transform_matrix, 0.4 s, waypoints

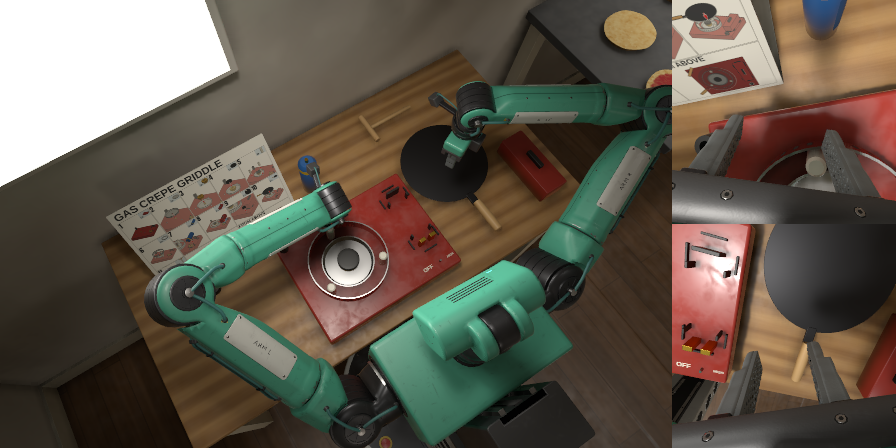R 428 -280 252, 0 -1 -100, 42 -91 1, 42. L 519 78 156, 36 9 -93, -34 -92 -21, 72. Base. Camera 73 235 1280, 33 -16 -93, -52 -85 -4
right matrix: 0.909 0.417 0.002 0.428 0.417 -0.909 -0.007 -0.280 -0.001 0.007 -1.000 0.252; gripper: 0.042
left matrix: 0.870 -0.341 0.355 0.519 -0.393 -0.915 0.086 0.078 0.296 -0.215 -0.931 0.156; gripper: 0.072
base: 0.000 0.000 0.000

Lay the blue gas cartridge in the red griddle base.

right matrix: 0.909 0.417 0.002 0.428 0.417 -0.909 -0.006 -0.280 0.000 0.007 -1.000 0.252
left matrix: 0.762 0.044 0.646 0.559 -0.084 -0.983 0.166 0.039 0.642 -0.181 -0.745 0.148
